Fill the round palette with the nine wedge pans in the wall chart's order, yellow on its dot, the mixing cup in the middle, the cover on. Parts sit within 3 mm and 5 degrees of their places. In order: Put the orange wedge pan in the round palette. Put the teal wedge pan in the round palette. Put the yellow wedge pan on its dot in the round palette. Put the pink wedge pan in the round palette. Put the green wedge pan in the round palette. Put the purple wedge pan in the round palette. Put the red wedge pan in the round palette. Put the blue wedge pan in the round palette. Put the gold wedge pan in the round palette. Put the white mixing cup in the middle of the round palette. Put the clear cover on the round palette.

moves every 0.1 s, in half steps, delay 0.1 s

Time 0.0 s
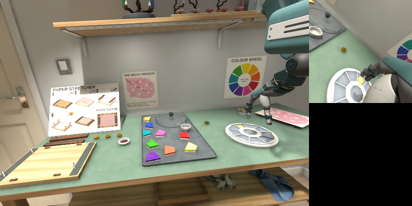C518 R598560381500600500498500600096t515488623i521606624m504606625e602430394

hold
Rm500498500
Ri498500500m500481499
Ri496500500m500456485
Ri495500500m501446462
Rm502461457
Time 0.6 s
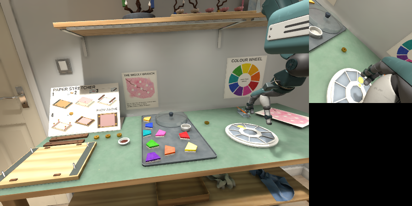C518 R598560381500600500498500600080t515488623i517606624m505560608e602430394

Ri498500500m502484470
Rm501496488
Rm500499494
Rt500501500i500499500m500500495
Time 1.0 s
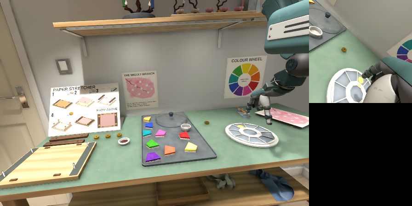C518 R598560381500600500498500600072t515488623i516605624m506544578e602430394

R499494509502500499500t500512501i500489501
R498488527506498500500t500513501i500487501m500500499
R494478550511498500500t500514501i500486501
R490466571513498501500t500513500i500486500
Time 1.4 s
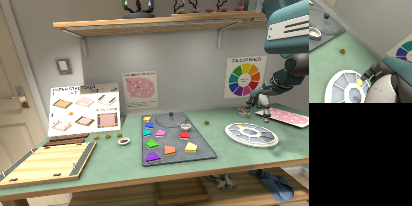C518 R598558385500600503497497600054t515500624i516593625m506544574e601426393

R487458587518498501500t500506500i500494500
R487454596520496501500t501520499i501481499m500500497
R486452600522496500500t500507500i500493500m500500499
R484452601522498502500t501521497i501480497m500500498
